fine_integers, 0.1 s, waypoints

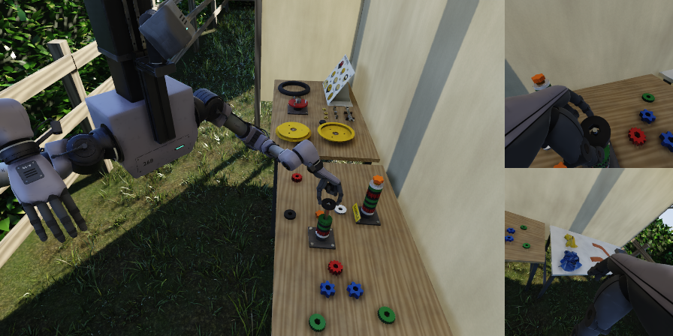R 288 -345 1393, 0 0 -100, 100 0 0, 96, tips 15 -12 123, 26 105 124, 5 106 125, -16 106 122, -40 102 103. L 497 431 1036, 30 -34 -89, -69 -72 4, 33, tips 15 -13 124, 23 -78 126, 5 -45 63, -12 -43 56, -28 -40 51. Base. Camera 883 -375 1867, -56 55 -62, 70 71 0
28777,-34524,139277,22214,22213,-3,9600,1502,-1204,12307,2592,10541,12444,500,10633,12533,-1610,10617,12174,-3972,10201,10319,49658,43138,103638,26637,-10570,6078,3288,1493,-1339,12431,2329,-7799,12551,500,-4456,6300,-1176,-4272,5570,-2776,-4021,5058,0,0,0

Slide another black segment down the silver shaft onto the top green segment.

28835,-34583,139289,22209,22215,-6,9600,1499,-1201,12307,2592,10539,12445,500,10631,12533,-1610,10615,12175,-3972,10200,10320,49741,43106,100595,26704,-10461,6116,1706,1791,-3247,12125,2229,-5952,12202,500,-4457,6291,-1161,-4235,5602,-2745,-3988,5080,8,-118,0
